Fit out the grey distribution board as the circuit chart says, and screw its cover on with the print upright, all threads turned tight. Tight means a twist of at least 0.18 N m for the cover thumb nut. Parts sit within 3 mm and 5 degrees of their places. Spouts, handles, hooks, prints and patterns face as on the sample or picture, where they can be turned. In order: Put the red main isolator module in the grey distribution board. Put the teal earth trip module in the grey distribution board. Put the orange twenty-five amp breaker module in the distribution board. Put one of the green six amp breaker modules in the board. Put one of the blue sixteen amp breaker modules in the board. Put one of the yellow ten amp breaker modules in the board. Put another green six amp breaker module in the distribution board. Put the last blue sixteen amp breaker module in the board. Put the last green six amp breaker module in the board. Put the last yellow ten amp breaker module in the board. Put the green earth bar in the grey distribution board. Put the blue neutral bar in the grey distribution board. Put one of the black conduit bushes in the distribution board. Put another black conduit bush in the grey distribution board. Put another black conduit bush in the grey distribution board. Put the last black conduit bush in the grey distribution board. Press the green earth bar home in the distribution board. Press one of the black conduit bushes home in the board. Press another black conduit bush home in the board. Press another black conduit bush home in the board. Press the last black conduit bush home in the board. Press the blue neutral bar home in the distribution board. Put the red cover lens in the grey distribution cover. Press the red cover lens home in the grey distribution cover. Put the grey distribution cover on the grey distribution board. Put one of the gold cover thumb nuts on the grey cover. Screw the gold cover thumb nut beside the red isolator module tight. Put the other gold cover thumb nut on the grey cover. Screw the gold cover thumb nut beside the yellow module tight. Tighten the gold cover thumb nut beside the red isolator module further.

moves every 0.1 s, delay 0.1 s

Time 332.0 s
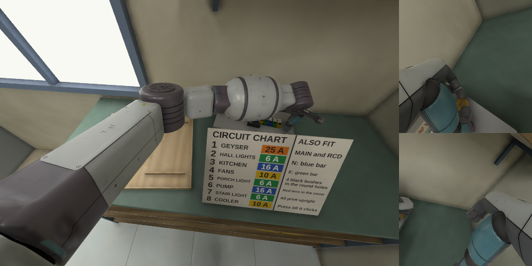C552 R643555305499600500556500583119t521486652i530630654m506630655e663512172 L611641364499600498425498434007t526462633i527424636m508444578e478574328 E503552

Lt500501500i499500500m500501501
Li499499500m500501501
Lt500501500i499499500
Lt500501500
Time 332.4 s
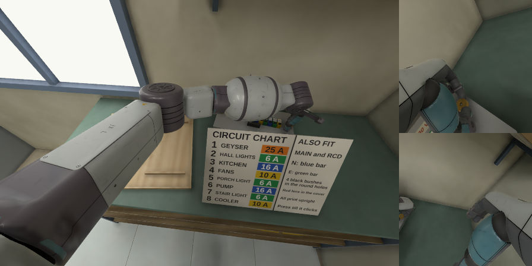C552 R643555305499600500556500583119t521486652i530630654m506630655e663512172 L611641364500600498425499434008t526463633i527423636m508445580e478574328 E503552

Lt500504500i499497499
Lt499508500i499492499m500501504
L499501501500499500500t499508501i499489498m500500507
Lt498504500i499493499m500500508
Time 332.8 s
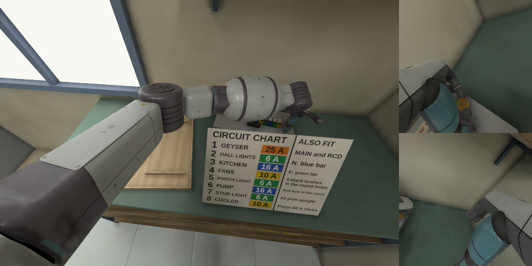C552 R643555305499600500556500583119t521486652i530630654m506630655e663512172 L611641364500600499425499434017t526469633i526417635m508446582e478574328 E503552

L500500500i500498500m500500508
Li500501501m500500506
L500500500500498500500
L499500500500490500500i500501500
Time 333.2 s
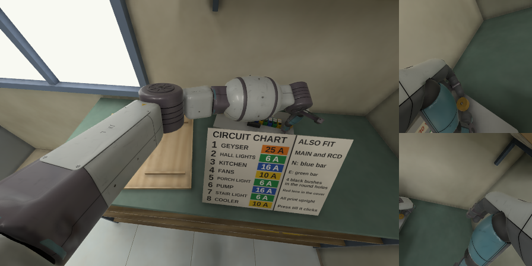C552 R643555305499600500556500583119t521486652i530630654m506630655e663512172 L611641364500600499425499433021t524471633i525412635m508446592e478574328 E503552

L499500499500479500500m500500501e510500497
L500500498500468501500
L501499498500460501500
L501501498501456501500e538505486
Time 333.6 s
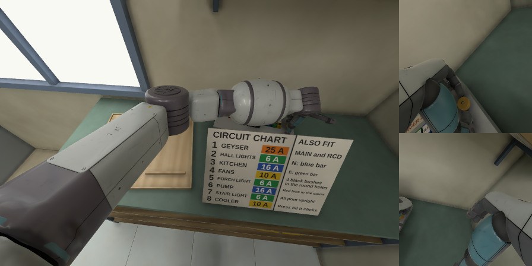C552 R643555305500600500556500583119t521486652i530630654m506630655e664512173 L610642364500600498454498411021t524471633i525413635m508446593e482575326 E503552

L501500498501456501500
L501500498501463501500
L500500499501472502500e533499485
L500501499501484502500
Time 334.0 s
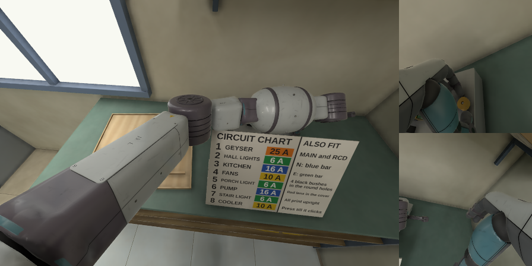C552 R643555305500600500556500583119t521486652i530630654m506630655e663512173 L610641364501600498511498401021t524471633i525413635m508446593e497578320 E503552

hold
hold
hold
Lt500498500i500502500
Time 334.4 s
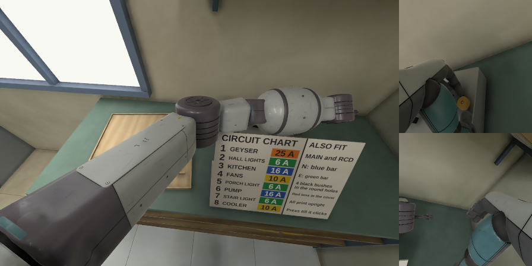C552 R643555305499600500556500583119t521486652i530630654m506630655e663512172 L610641363500600499520499402021t524471633i525413635m508446593e502577317 E503552

L500500501t500495500i501505500
Lt500492500i501508500
Lt500490500i501510500
Lt500492500i500505500
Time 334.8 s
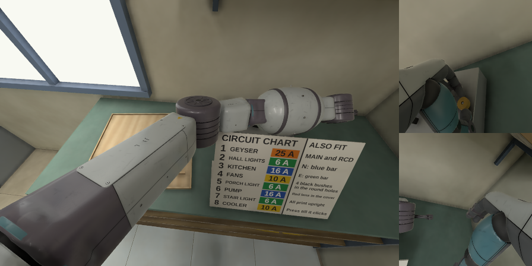C552 R643555305499600500556500583119t521486652i530630654m506630655e663512172 L610641364500600499520499402011t524465633i526420635m508446593e502577317 E503552

L500500500500502500500t500499500i500501500
L500500500500511500500t501498497i502508496m500500498
L499501501500521500500t501489493i503517491m500501496
L499501501499532499500t502482490i505523487e466497516
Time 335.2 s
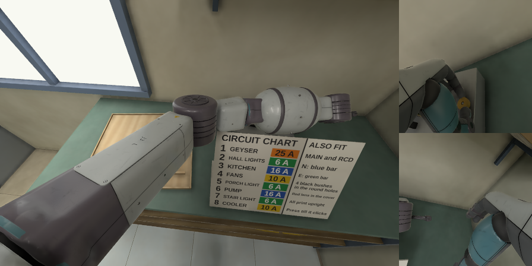C552 R643555305499600500556500583119t521486652i530630654m506630655e663512173 L610641364499600499509499400008t525462633i526422635m508446592e500577318 E503552

L500500500499541499500i504521488m500500496
L500499501500545499500t500479491i505523488m500500496e459494517
L499499501500544499500i503523488m500500496
L497499503500536499500t500480491i499520489m500500496
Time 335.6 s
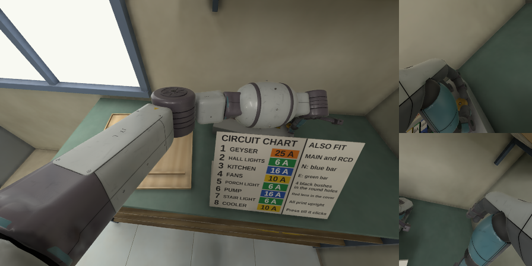C552 R643556305499600500556500583119t521486652i530630654m506630655e663512172 L611642363499600499451498413003t526460632i529426634m509446586e486575325 E503552

L495499505500527498500i504522487m500500496
L495499505500515498500e487497505
Li503520488m500499497
L495499505500501499500t498483492i503519489
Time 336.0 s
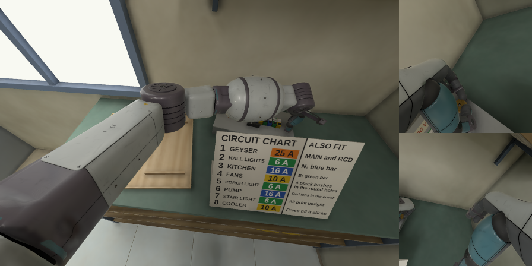C552 R643555305499600500556500583119t521486652i530630654m506630655e663512172 L611641363499600499425499433002t528459632i527426635m509446582e479574328 E503552

Lt498484492i503518489m500499498
Lt497486493i502517490m500499498
L495500505t498490495i502513493m500499499
Lt499496499i499505498m500500501
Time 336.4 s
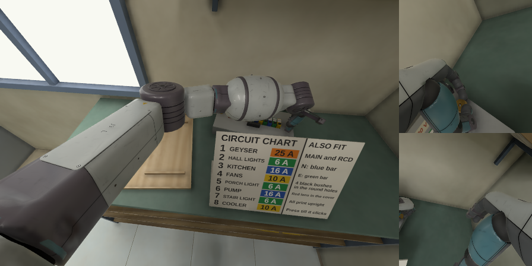C552 R643555305499600500556500583119t521486652i530630654m506630655e663512173 L611641363499600499425498434001t529459632i533430635m509445579e478573328 E503552

Lt500501500i496496501
Lt502502501i499496501m500501501
Lt501503500
Li499498500
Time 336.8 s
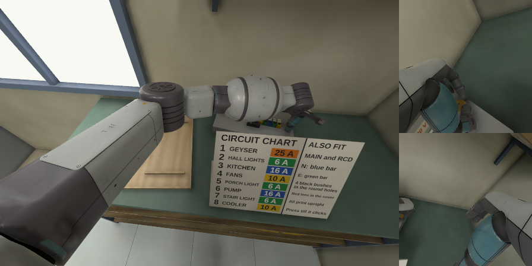C552 R643555305499600500556500583119t521486652i530630654m506630655e663512173 L611641363499600499424499434004t529459632i529425636m509445580e478574328 E503552

Lt499504500i499498499
Lt498507501i498493499m500500504
Lt497511501i498489499m500500507
Lt496509501i497489499m500501509
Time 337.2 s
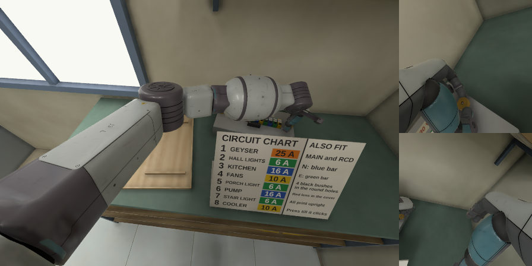C552 R643555305499600500556500583119t521486652i530630654m506630655e663512172 L610641364500600499425499434014t528466633i527418635m509446583e478574328 E503552

Lt497503500i498496500m500500507
Lt498499500i499501500m500500505
hold
hold
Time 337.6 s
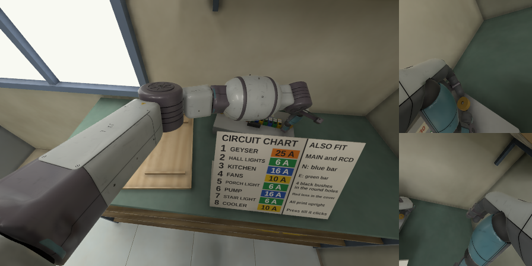C552 R643555305500600500556500583119t521486652i530630654m506630655e663512172 L610641364500600499425499434021t524471633i525412635m509446592e478574328 E503552

L500500500500498500500t500499500m500500501
L500500500500490500500
L500500499500479500500
L500500498500468500500e519503493
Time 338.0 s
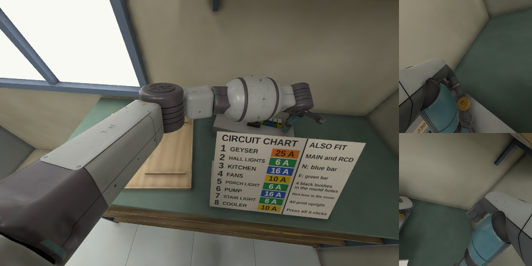C552 R643555305500600500556500583119t521486652i530630654m506630655e663512172 L610641364500600499433499426020t524470633i525413635m509446593e478574328 E503552

L500500498500462501500
L501499499500465501500
L501500498501473501500e526502491
L500500499501485501500
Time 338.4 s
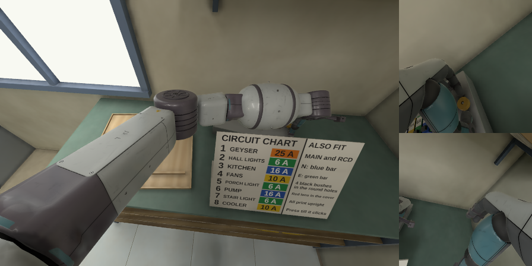C552 R643556305500600500556500583119t521486652i530630654m506630655e663512173 L610642364501600498476498403020t524470633i525413635m509446593e487577324 E503552

L499500500501494501500
hold
hold
Lt500499500i500502500
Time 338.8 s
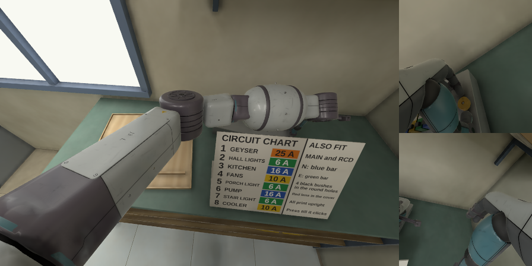C552 R643555305500600500556500583119t521486652i530630654m506630655e664512172 L610641364500600499486499401020t524470633i525413635m509446593e491577323 E503552

L501500500t500495500i501505500
Lt500492500i501508500
Lt500490500i501510500
L500500500t500492500i501505500
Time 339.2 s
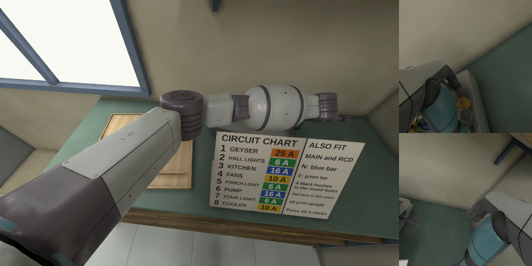C552 R643555305499600500556500583119t521486652i530630654m506630655e663512172 L610641364500600499486499401011t524464634i526420635m509446593e491576322 E503552

Lt500502499i500503499
Lt501494495i502511494m500500497
Lt502485491i504519489m500501496
Lt502481491i504520489m500500496
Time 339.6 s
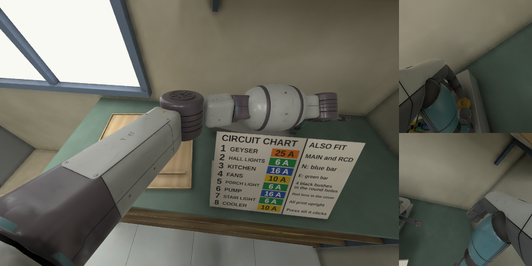C552 R643555305499600500556500583119t521486652i530630654m506630655e663512172 L610642364500600499486499401008t524463632i526422635m509446591e492576322 E503552

Lt503479490i504523488m500500496
Lt503479491m500500496
Lm500500496
L500499499500502500500m500500496
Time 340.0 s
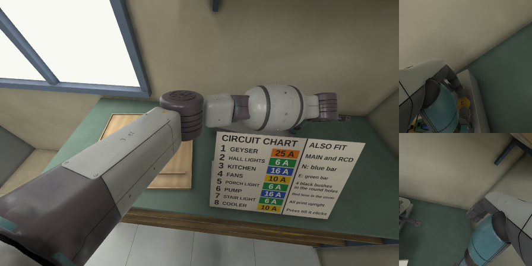C552 R643555305499600500556500583119t521486652i530630654m506630655e663512172 L610642364500600499486499401006t524462632i528424635m509446586e491576322 E503552

L501499499500510500500
L501499500500521500500m500500496
L501499500500532500500e473495511
L501499500500539499500
